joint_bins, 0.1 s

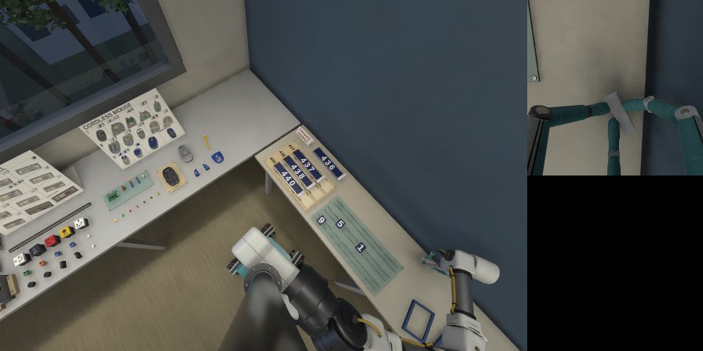R joints 48 66 -65 82 72 -68 56, 554 -560 26, 10 -2 -99, 76 -64 9, 17, tips 0 -13 198, 16 8 199, -12 5 198. Torso joints 454. Base. Camera 19 27 1145, 26 26 -93, 69 -72 -1

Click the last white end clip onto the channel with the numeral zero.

128 128 128 128 128 128 128 1 128 130 128 125 126 127 132 127 127 128 128 128 128
